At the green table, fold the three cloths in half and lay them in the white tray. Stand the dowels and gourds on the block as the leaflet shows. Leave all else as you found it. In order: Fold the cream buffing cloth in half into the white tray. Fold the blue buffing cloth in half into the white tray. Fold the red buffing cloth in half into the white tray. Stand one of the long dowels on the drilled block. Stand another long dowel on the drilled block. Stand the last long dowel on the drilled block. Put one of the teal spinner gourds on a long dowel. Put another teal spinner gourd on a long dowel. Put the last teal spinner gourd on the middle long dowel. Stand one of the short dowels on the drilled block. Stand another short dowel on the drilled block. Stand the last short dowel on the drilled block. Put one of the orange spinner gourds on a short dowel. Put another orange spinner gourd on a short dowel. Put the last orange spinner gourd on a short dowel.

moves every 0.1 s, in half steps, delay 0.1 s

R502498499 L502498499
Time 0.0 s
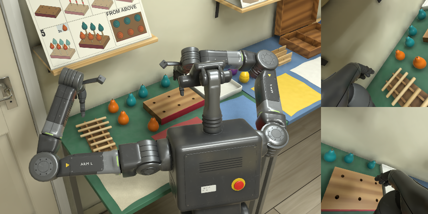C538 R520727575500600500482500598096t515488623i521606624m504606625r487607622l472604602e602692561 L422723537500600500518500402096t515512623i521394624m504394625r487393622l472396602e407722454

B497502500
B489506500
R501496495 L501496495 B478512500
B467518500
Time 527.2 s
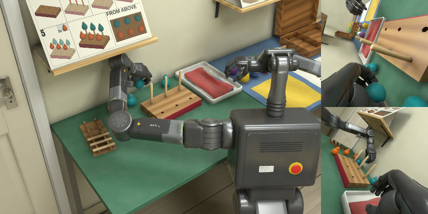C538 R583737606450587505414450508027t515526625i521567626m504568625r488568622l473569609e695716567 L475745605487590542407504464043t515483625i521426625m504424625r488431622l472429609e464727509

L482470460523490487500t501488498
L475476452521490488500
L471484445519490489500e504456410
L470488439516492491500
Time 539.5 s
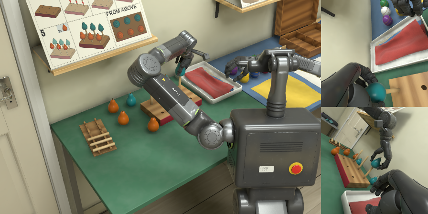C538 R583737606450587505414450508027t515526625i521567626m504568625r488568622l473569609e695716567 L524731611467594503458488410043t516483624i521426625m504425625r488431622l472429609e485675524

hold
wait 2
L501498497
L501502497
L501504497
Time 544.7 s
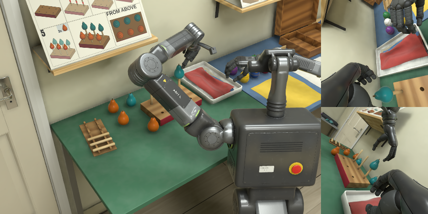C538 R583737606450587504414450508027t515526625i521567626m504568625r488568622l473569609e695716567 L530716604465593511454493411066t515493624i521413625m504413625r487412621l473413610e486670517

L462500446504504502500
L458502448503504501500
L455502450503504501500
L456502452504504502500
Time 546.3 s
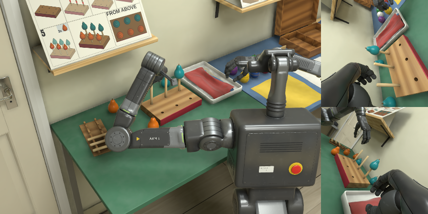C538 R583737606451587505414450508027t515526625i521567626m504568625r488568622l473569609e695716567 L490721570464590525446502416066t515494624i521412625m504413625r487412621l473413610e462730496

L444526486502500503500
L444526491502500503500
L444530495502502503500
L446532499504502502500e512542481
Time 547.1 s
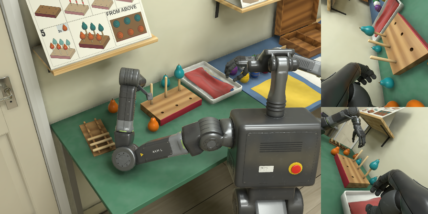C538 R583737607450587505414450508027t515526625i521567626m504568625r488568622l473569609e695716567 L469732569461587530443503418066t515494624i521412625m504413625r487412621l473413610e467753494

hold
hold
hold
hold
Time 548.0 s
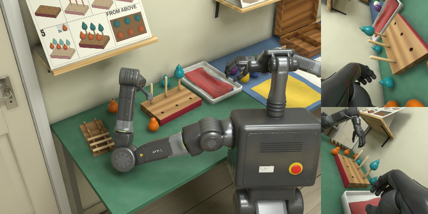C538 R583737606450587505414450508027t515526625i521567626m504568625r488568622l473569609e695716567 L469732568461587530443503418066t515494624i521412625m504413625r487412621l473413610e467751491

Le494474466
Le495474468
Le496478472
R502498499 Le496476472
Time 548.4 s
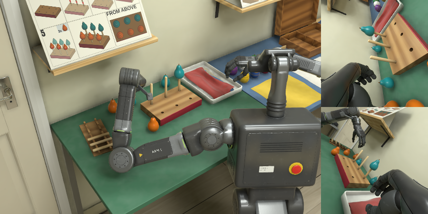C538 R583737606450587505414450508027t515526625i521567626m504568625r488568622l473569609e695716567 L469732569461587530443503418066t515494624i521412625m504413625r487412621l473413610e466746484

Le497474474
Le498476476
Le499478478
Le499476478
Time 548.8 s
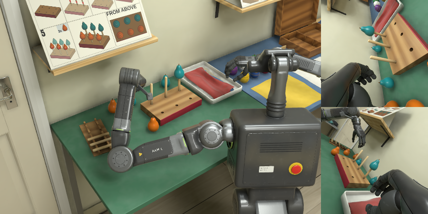C538 R583737606451587505414450508027t515526625i521567626m504568625r488568622l473569609e695716567 L469732569461587530443503418066t515494624i521412625m504413625r487412621l473413610e465741479

Le499474475
Le500474479
Le500474479
Le501474481
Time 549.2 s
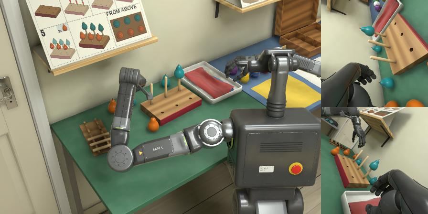C538 R583737606450587505414450508027t515526625i521567626m504568625r488568622l473569609e695716567 L469732569461587530443503418066t515494624i521412625m504413625r487412621l473413610e465735475

Le500474479
Le503474477
Le505474481
Le504466479
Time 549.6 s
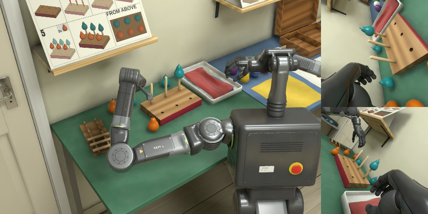C538 R583737606450587505414450508027t515526625i521567626m504568625r488568622l473569609e695716567 L469732568461587530443503418066t515494624i521412625m504413625r487412621l473413610e465730471

Le504466479
hold
hold
hold
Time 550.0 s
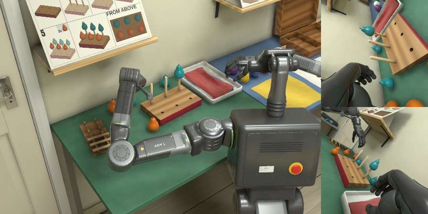C538 R583737606450587505414450508027t515526625i521567626m504568625r488568622l473569609e695716567 L469732569461587530443503418066t515494624i521412625m504413625r487412621l473413610e466724467

hold
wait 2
L497504506
L490512515
L487522526501500502500e495506519
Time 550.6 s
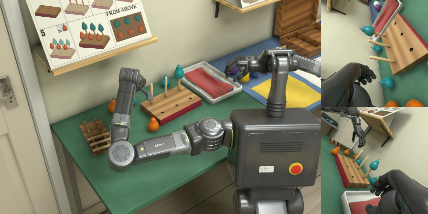C538 R583737606451587505414450508027t515526625i521567626m504568625r488568622l473569609e695716567 L469732569461587530443503418066t515494624i521412625m504413625r487412621l473413610e466724468

L484526532503502501500e494512522
L485528539e493512527
L485528539501502502500e493508527
L492524542e491506533
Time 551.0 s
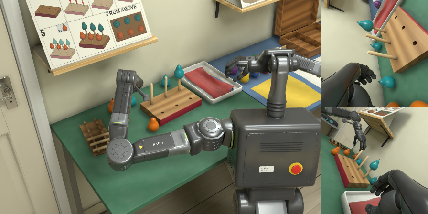C538 R583737606451587505414450508027t515526625i521567626m504568625r488568622l473569609e695716567 L465738576462587531442504418066t515494624i521412625m504413625r487412621l473413610e465726472

L496522546500502504500e491502540
L502518547500504504500e490498543
L504518546498504504500e492494542
L505518545499502503500e493492541
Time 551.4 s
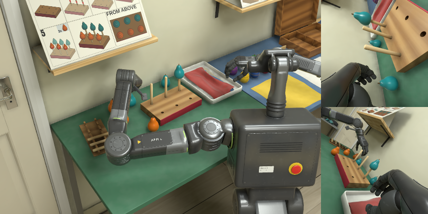C538 R583737606451587505414450508027t515526625i521567626m504568625r488568622l473569609e695716567 L464744585460586532441502419066t515494624i521412625m504413625r487412621l473413610e463727479

L508524542500502504500e495492535
Re497502499 L508534530499504505500e498500524
L508540514499504505500
L506532503499502505500
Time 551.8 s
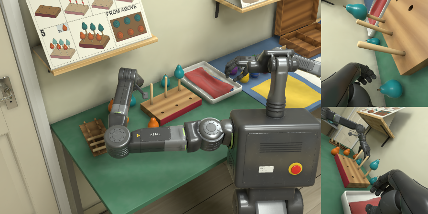C538 R583737606451587504414450508027t515526625i521567626m504568625r488568622l473569609e695716567 L465750594459586531439499421066t515494624i521412625m504413625r487412621l473413610e462726487

L506528494499502505500
L505512497
hold
hold
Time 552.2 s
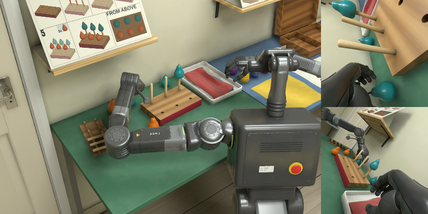C538 R583737606451587504414450508027t515526625i521567626m504568625r488568622l473569609e695716567 L466755594456584531438497422066t515494624i521412625m504413625r487412621l473413610e462726486

hold
L501506497
L502516496
L502524496499498498500
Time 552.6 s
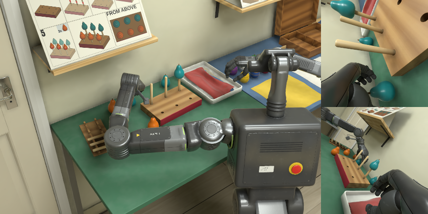C538 R583737606451587505414450508027t515526625i521567626m504568625r488568622l473569609e695716567 L466757594456584531438497422066t515494624i521412625m504413625r487412621l473413610e462726486

L503522498
L502522499
L501520497
L501512497
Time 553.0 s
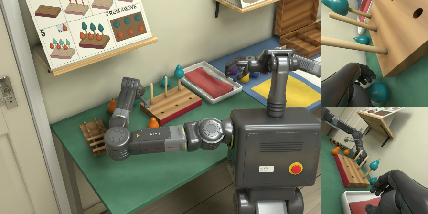C538 R583737606451587505414450508027t515526625i521567626m504568625r488568622l473569609e695716567 L466762594457585531439497421066t515494624i521412625m504413625r487412621l473413610e462727485

hold
L503498498
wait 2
L502496499t500495500i500505500m500505500r500505500l499501499
Ll499501499
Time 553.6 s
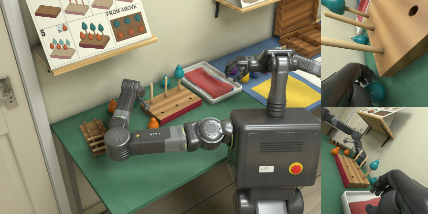C538 R583737606451587505414450508027t515526625i521567626m504568625r488568622l473569609e695716567 L466763594457585531439497421066t515494624i521412625m504413625r487412621l473413610e462727485

Li500505500m500505500r500505500l499501499
Lt500496500i500505500m500505500r500505500l499498499
Lt500496500i500505500m500505500r500505500l499497498
Lt500496500i500505500m500505500r500505500l499496498
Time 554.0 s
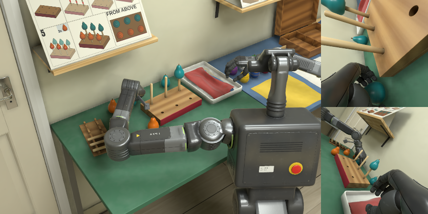C538 R583737606451587505414450508027t515526625i521567626m504568625r488568622l473569609e695716567 L466763594457585531439497421055t515489624i521418625m504418625r487418621l473418611e462727485

Lt500496500i500505500m500505500r500505500l499492498
Lt500496500i500505500m500505500r500505500
Lt500496500i500505500m500505500r500505500
Lt500501500i500505500m500500499r500505500
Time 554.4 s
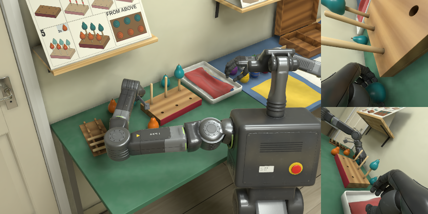C538 R583737606451587505414450508027t515526625i521567626m504568625r488568622l473569609e695716567 L466763594457585531439497421046t515485625i521425625m504424626r487424622l472412610e462727485

Lt500496499i500501499m500501499r500505500
Lt501491499i500502499m500502499
Lt501486498i500504499m500504499
hold
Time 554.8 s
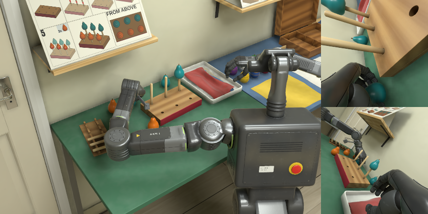C538 R583737606451587505414450508027t515526625i521567626m504568625r488568622l473569609e695716567 L466763594457585531439497421044t515484624i521426625m504425625r487430622l472410609e462727485

Li500506499
Li500507499m501505499
Lt500490499
hold
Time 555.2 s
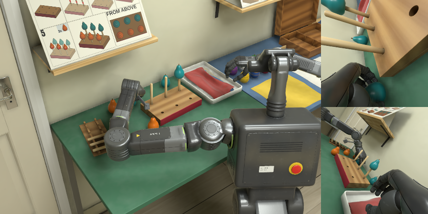C538 R583737606451587505414450508027t515526625i521567626m504568625r488568622l473569609e695716567 L466763594457585531439497421043t515483624i521426625m504424625r487431621l472410609e462727485

hold
hold
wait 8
L502480499
L501462497
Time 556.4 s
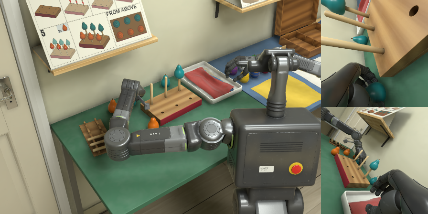C538 R583737606451587505414450508027t515526625i521567626m504568625r488568622l473569609e695716567 L466763594457585531439497421043t515483624i521426625m504425625r487431621l472410609e462727485

L495446487500498500500
L488444472500494500500
L480450454500492500500
L478460441500492500500
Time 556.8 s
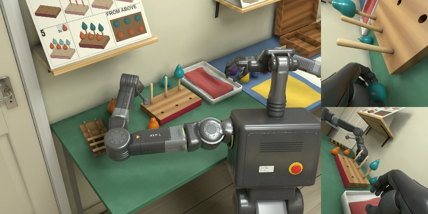C538 R583737606450587504414450508027t515526625i521567626m504568625r488568622l473569609e695716567 L465755592456585530440497420043t515483624i521426625m504425625r487431621l472410609e462728484

L482462437500490500500
L491458440498490501500
L510448453498490501500
L528442468500492500500
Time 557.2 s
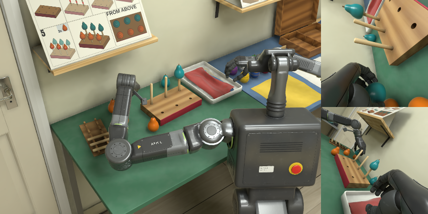C538 R583737606451587505414450508027t515526625i521567626m504568625r488568622l473569609e695716567 L460746579454585527445497416043t515483624i521426625m504425625r487431621l472410609e464733477

L540436477500492500500
L544438484500494500500
L549438488500494500500
L551440492498494501500
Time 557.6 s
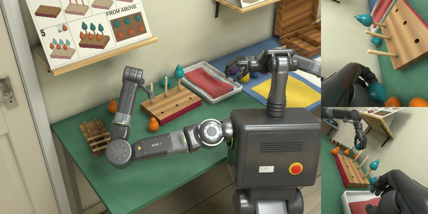C538 R583737606450587504414450508027t515526625i521567626m504568625r488568622l473569609e695716567 L467735574453585525450498413043t515483624i521426625m504425625r487431621l472410609e464732479

L555442496498494501500
L558446501500494500500
L560456512500492500500
L562468524500492500500
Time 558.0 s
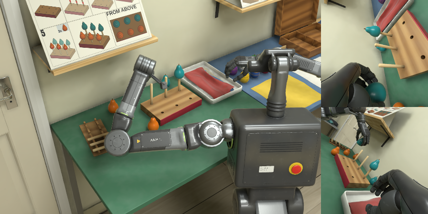C538 R583737606451587504414450508027t515526625i521567626m504568625r488568622l473569609e695716567 L478723574452585522454497411043t515483624i521426625m504425625r487431621l472410609e462726486

L556486541500492500500
L545502550500494500500
L529514539500496500500
L515520522
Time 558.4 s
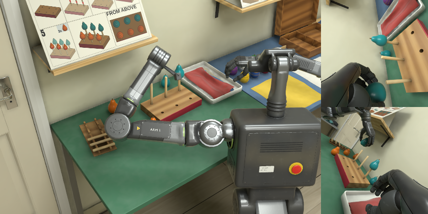C538 R583737606451587505414450508027t515526625i521567626m504568625r488568622l473569609e695716567 L489720581451585519459497409043t515483624i521426625m504425625r487431621l472410609e462717497

L506512506
hold
hold
L503498498
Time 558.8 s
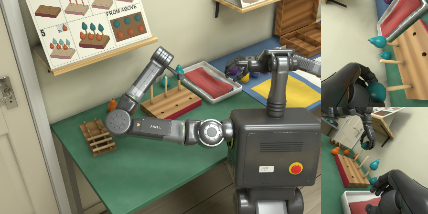C538 R583737606451587505414450508027t515526625i521567626m504568625r488568622l473569609e695716567 L490723584450585519460497409043t515483624i521426625m504425625r487431621l472410609e462716499

Lt501489498i500505499m500505499
hold
L503500501
L503504501501498502500
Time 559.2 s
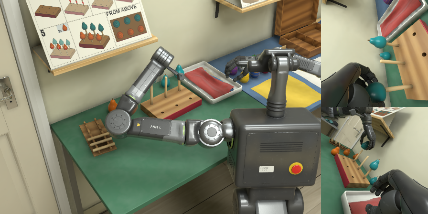C538 R583737606451587505414450508027t515526625i521567626m504568625r488568622l473569609e695716567 L491723584450585519459497409043t516483624i521426625m504425625r487431621l472410609e462716499

L504506502
L504504500501500502500
L504504500
L503504501501500502500
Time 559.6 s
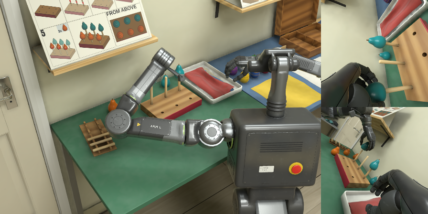C538 R583737606451587505414450508027t515526625i521567626m504568625r488568622l473569609e695716567 L491725585450584519460497408043t516483624i521426625m504425625r487431621l472410609e462716499

hold
hold
L502496496
hold
hold
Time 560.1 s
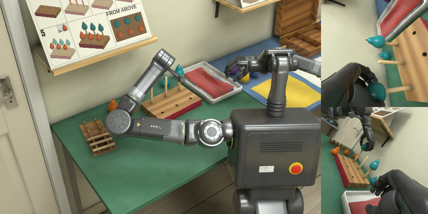C538 R583737606451587505414450508027t515526625i521567626m504568625r488568622l473569609e695716567 L491726585449584519460497408043t516483624i521426625m504425625r487431621l472410609e462716499

hold
L501498497
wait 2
L502500496
L503502498
L502502499
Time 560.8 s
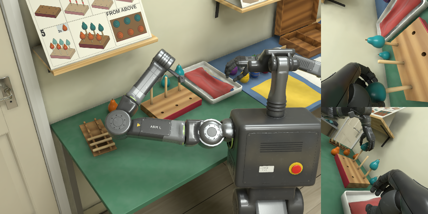C538 R583737606451587505414450508027t515526625i521567626m504568625r488568622l473569609e695716567 L491726585449584519460497408043t516483624i521426625m504425625r487431621l472410609e462716498

L502502499
hold
L503502498
hold
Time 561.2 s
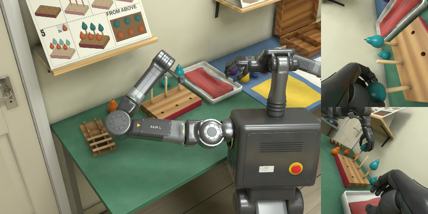C538 R583737606451587505414450508027t515526625i521567626m504568625r488568622l473569609e695716567 L491727585449584519460497408043t516483624i521426625m504425625r487431621l472410609e462717498

hold
L501496497
hold
hold
L502500499
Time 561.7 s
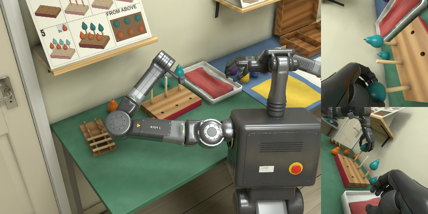C538 R583737606451587505414450508027t515526625i521567626m504568625r488568622l473569609e695716567 L491727585449584519460497408043t516483624i521426625m504425625r487431621l472410609e462717498

L502504499
L502508499
L502508499
L501510497
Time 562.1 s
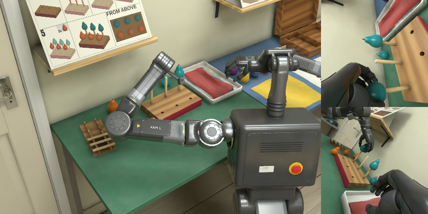C538 R583737606451587505414450508027t515526625i521567626m504568625r488568622l473569609e695716567 L491729585449584520460497408043t516483624i521426625m504425625r487431621l472410609e462717498

L502510496
L502510496
L502508499
L502508499
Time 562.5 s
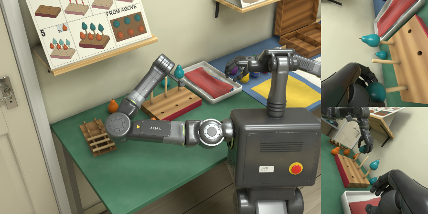C538 R583737606451587505414450508027t515526625i521567626m504568625r488568622l473569609e695716567 L491731585449584519460497408043t516483624i521426625m504425625r487431621l472410609e462718497

L502508499t499490499
L501508497
L502508496
L503506498
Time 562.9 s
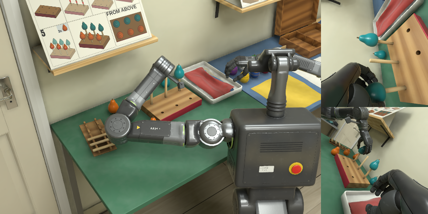C538 R583737606451587505414450508027t515526625i521567626m504568625r488568622l473569609e695716567 L491733585449584519460497408043t515483624i521426625m504425625r487431621l472410609e462719496

L502504499
hold
L502500499
hold
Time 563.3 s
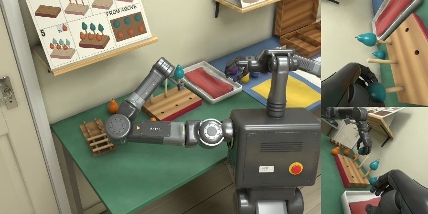C538 R583737606451587505414450508027t515526625i521567626m504568625r488568622l473569609e695716567 L491735585449584519460497408043t515483624i521426625m504425625r487431621l472410609e462720495

hold
hold
Lt500494499i500503500m500503499
Lt501500500i500501500m500501500
Lt500501500i500499500m500499500r500499500l500499500
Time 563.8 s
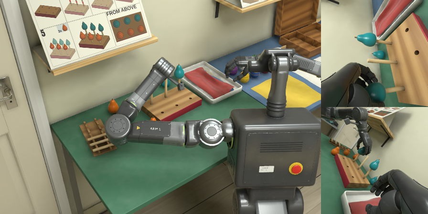C538 R583737606451587505414450508027t515526625i521567626m504568625r488568622l473569609e695716567 L491735585449584519460497408044t515484624i521426625m504425625r487431621l472410609e462720495

Lt500502500i500498500m500498500r500498500l500498499
Lt500502500i500497500m500497500r500497500l500497499
Lt500503500i500497500m500497500r500496500l500496499
Lt500503500i500495500m500496500r500494500
Lt500502500r500490500l500498499
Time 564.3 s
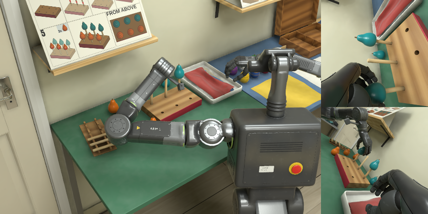C538 R583737606451587505414450508027t515526625i521567626m504568625r488568622l473569609e695716567 L491735585449584519460497408050t515487624i521422625m504421625r487427622l472408608e462720495

Li500497500m500497500l500499500
Ll500501500
Ll500502501
Ll500503501
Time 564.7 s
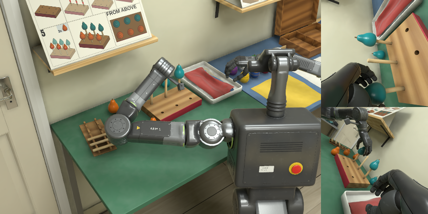C538 R583737606451587505414450508027t515526625i521567626m504568625r488568622l473569609e695716567 L491735585449584519460497408055t515489624i521419625m504418625r487418622l472409608e462720495

Ll500504501
Ll500504500
Ll499502500
Ll500501500
Ll500502500
L502496496t500502500i500497500m500498500r500498500l501500500
L502488496
